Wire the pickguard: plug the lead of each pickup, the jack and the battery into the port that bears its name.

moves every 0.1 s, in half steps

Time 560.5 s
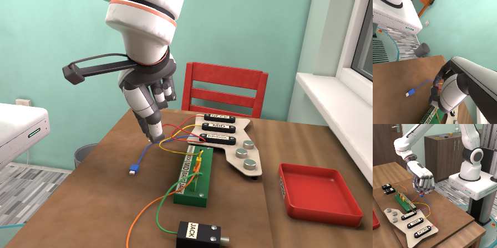C523 R486565391525596512462498593000t524551656i526580658m509564589r486561580l468559572e406446387

R474506505491486523500
R477506505491486523500t501508497i501492496
R479506504488486522500t501507497i501493496
R479508504488486522500t501506497
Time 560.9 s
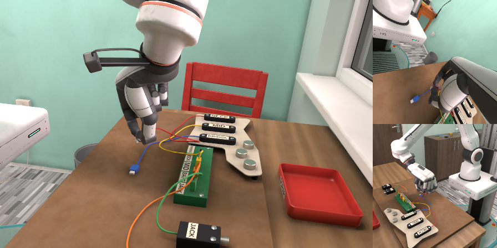C523 R480567392507600506453498588000t524551656i526580658m509564589r486561580l468559572e412448388

R479508504488486522500i501494497m500500501r500499501l501500501
R479508504487486521500m500499503r500499502l501499502
R480508505484488521500r500499503
R480510505484488521500m500499503l501499502
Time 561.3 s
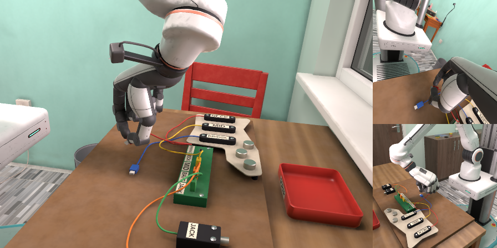C523 R475569393490599496444498583000t524551656i526580658m509563592r486560582l469558574e418451390

R482510504486488520500
R483510503486488520500
R486510503483488520500
R487512504481488518500
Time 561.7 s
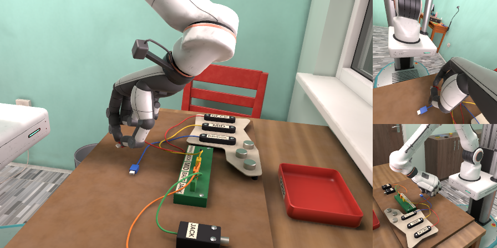C523 R471571393476595482437498578000t524551656i526580658m509562593r486560583l469558575e425455393

R489512503481488518500
R489512503483488517500
R490516501487494510500
R492516500
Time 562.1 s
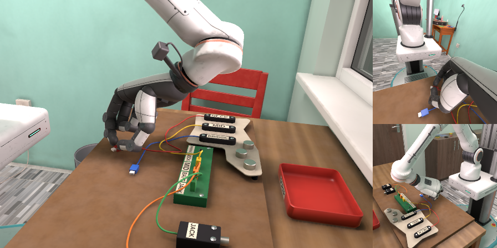C523 R468575393467589469432500573000t524551656i526580658m509562593r486560583l469558575e431460397

R494510500500500500500
R497502500
hold
hold
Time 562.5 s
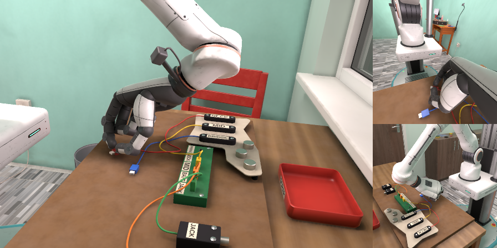C523 R468576393467589469432500573000t524551656i526580658m509562593r486560583l469558575e431460397

R499502499
R497506500
R497506500
R499506501
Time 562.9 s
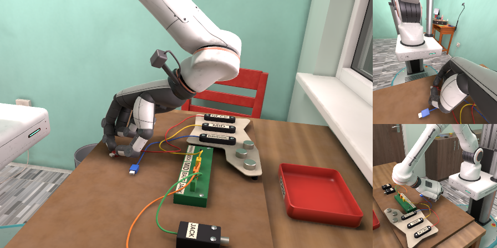C523 R467577393467589469432500573000t524551656i526580658m509562593r486560583l469558575e432460397

R500504500
R499504499
hold
R497504500t501507497m500500499
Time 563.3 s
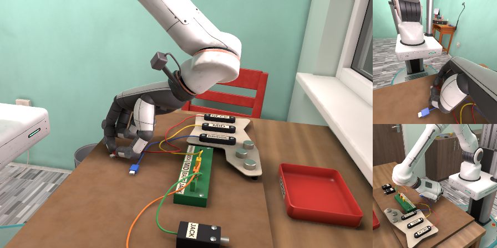C523 R468578393467589469432500573000t524551656i526580658m509563593r486560583l469558575e432461397

Rt501506497
hold
Rt501507497r500500499l501501499
Ri501493496m500501499r500501498
Rt501506497i501494497l500501499
Rt500502499i500498499r499500500l500499500
Rt500499500i500501500m500499501r500499501l500499501
Rt500498500i500502500
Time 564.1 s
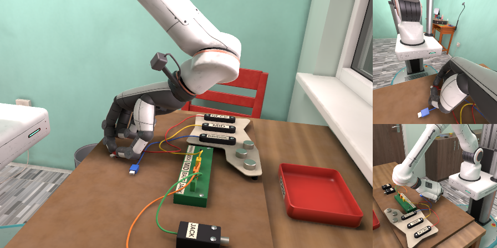C523 R468579393467589469432500573000t524551656i526580658m509563592r485560582l469558574e432461397

R499500499t500497500i500503500
Rt500497500i500503500
Rt500495500i499507500m500500502r500500502l501500502
Rt500495499i499507499m500499507r500497504l501499505
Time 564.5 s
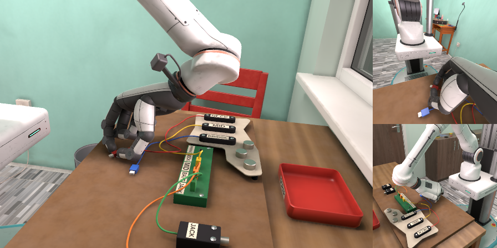C523 R468579393467589469432500573005t524547656i526584658m509562593r486560583l469558575e432461397

Rt500497499i499505499m500500509r500496505l501499505
Rm500500508r500497505l501499506
Rt500501500m499500506r500500503l501498504
Rm499500503r500500503l501499503
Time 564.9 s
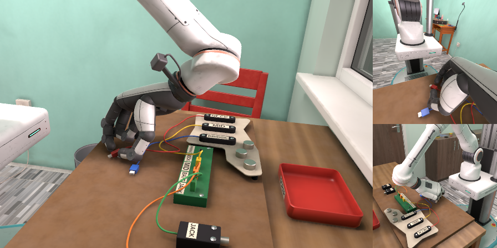C523 R468579393467589469432500573010t524544655i525589657m509562603r486556589l470556582e432461397

Ri500499499m500500502r500500503l500500502
R499496501
R501494501r500501502
R504492504r500501502
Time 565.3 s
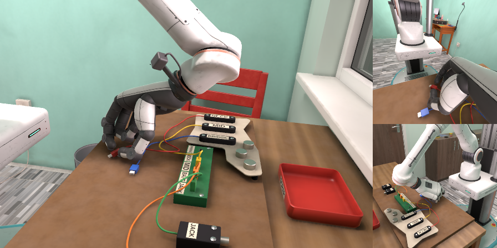C523 R468578393467589469432500573009t524545655i525589656m509561605r486556592l469556584e432461397

R507490507
R508488509
R508490509
R506494506
